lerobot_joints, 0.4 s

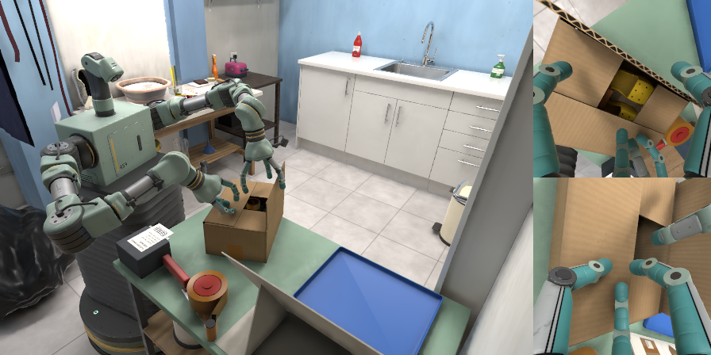R joints 86 41 -73 111 -119 74 -126, 550 -56 932, 38 57 -73, 92 -17 36, 26, tips 0 -22 148, 16 9 147, -20 11 148. L joints 112 15 -100 72 -109 97 12, 621 50 966, 26 -7 -96, 93 -26 27, 122, tips 0 69 146, 60 -35 146, -60 -34 147. Torso joints 218. Base. Camera 1006 -832 1544, -34 79 -50, 91 41 1
{"right_j1.pos": 86.5, "right_j2.pos": 40.5, "right_j3.pos": -72.8, "right_j4.pos": 110.9, "right_j5.pos": -119.0, "right_j6.pos": 74.1, "right_j7.pos": -126.4, "right_grip.pos": 18, "right_thumb_x.pos": 0.0, "right_thumb_y.pos": -21.9, "right_thumb_z.pos": 147.7, "right_index_x.pos": 16.2, "right_index_y.pos": 9.1, "right_index_z.pos": 146.7, "right_middle_x.pos": -20.2, "right_middle_y.pos": 10.6, "right_middle_z.pos": 147.9, "left_j1.pos": 111.9, "left_j2.pos": 14.9, "left_j3.pos": -99.9, "left_j4.pos": 72.4, "left_j5.pos": -108.6, "left_j6.pos": 96.7, "left_j7.pos": 11.5, "left_grip.pos": 86, "left_thumb_x.pos": 0.0, "left_thumb_y.pos": 68.7, "left_thumb_z.pos": 146.5, "left_index_x.pos": 60.0, "left_index_y.pos": -34.9, "left_index_z.pos": 146.4, "left_middle_x.pos": -59.6, "left_middle_y.pos": -34.4, "left_middle_z.pos": 146.7, "t1.pos": 217.5, "forward.pos": 0.0, "left.pos": 0.0, "turn_left.pos": 0.0}

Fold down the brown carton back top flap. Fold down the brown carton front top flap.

{"right_j1.pos": 85.5, "right_j2.pos": 40.5, "right_j3.pos": -73.3, "right_j4.pos": 111.3, "right_j5.pos": -119.6, "right_j6.pos": 73.7, "right_j7.pos": -125.9, "right_grip.pos": 18, "right_thumb_x.pos": 0.0, "right_thumb_y.pos": -22.0, "right_thumb_z.pos": 146.9, "right_index_x.pos": 12.9, "right_index_y.pos": 7.7, "right_index_z.pos": 144.7, "right_middle_x.pos": -14.9, "right_middle_y.pos": 8.1, "right_middle_z.pos": 145.3, "left_j1.pos": 112.6, "left_j2.pos": 16.7, "left_j3.pos": -99.4, "left_j4.pos": 78.5, "left_j5.pos": -107.8, "left_j6.pos": 98.0, "left_j7.pos": 13.4, "left_grip.pos": 86, "left_thumb_x.pos": 0.0, "left_thumb_y.pos": 68.9, "left_thumb_z.pos": 146.4, "left_index_x.pos": 60.4, "left_index_y.pos": -34.7, "left_index_z.pos": 146.5, "left_middle_x.pos": -59.6, "left_middle_y.pos": -34.8, "left_middle_z.pos": 146.6, "t1.pos": 217.3, "forward.pos": 0.0, "left.pos": -0.2, "turn_left.pos": 0.0}
